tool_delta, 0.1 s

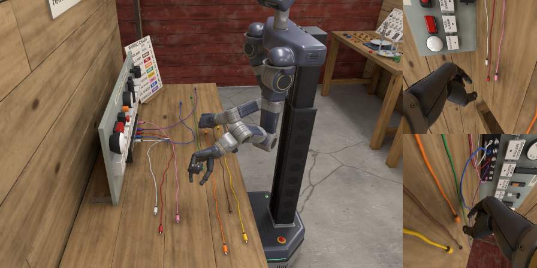R 24 869 1499, -6 64 77, -100 0 -7, 12, tips 15 28 125, 16 66 126, 6 44 74, -10 40 66, -21 39 59. L -17 762 921, -28 65 -71, 93 0 -37, 13, tips 15 -27 124, 15 -66 126, 6 -43 74, -10 -40 66, -21 -39 60. Base. Camera 1733, 0 52 85, 100 0 0

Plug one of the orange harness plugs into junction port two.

R511500509t500500500i500500500m500500500r500500500l500500499 L500500500500500500499t500499500i500500500m500500500r500500500l500500500
